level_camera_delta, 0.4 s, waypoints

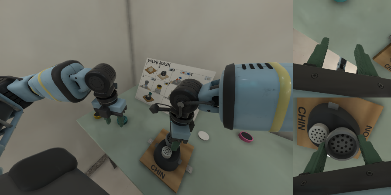R 103 355 207, 0 100 0, 15 0 99, 58. L -135 336 272, -1 100 1, 97 1 -24, 50. Base. Camera 448, 0 60 80, 100 0 0

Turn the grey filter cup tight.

R500500500500507500490 L500500500 B500500500
